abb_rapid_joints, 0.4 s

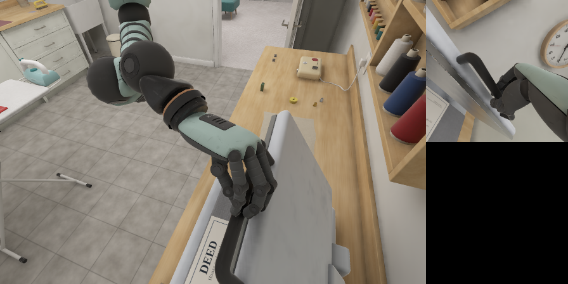R joints -81 76 54 -55 -55 5, -44 806 1310, 8 59 -80, -70 61 38, 8, tips 14 36 123, 21 55 125, 5 61 126, -12 62 121, -29 53 109. Torso joints 372. Base. Camera 44 938 1592, -23 -66 -72, -93 36 -4
MoveAbsJ [-81.4,75.9,54.3,-55.5,-54.6,5.4], vmax, fine, tool0;
g_MoveTo 7.6;
Set_thumb [14.3,35.6,123.4];
Set_index [21.1,55.2,125.0];
Set_middle [5.0,61.3,125.8];
Set_ring [-12.1,61.9,120.7];
Set_little [-29.4,53.4,109.0];
Set_torso [371.7];
Set_base [0.0,0.0,0.0];

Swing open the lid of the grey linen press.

MoveAbsJ [-81.3,75.8,54.6,-55.8,-54.6,5.7], vmax, fine, tool0;
g_MoveTo 19.8;
Set_thumb [14.5,27.9,122.9];
Set_index [22.2,64.9,124.6];
Set_middle [5.0,68.8,124.7];
Set_ring [-13.2,69.5,121.0];
Set_little [-31.7,62.7,109.0];
Set_base [0.2,-0.1,0.0];
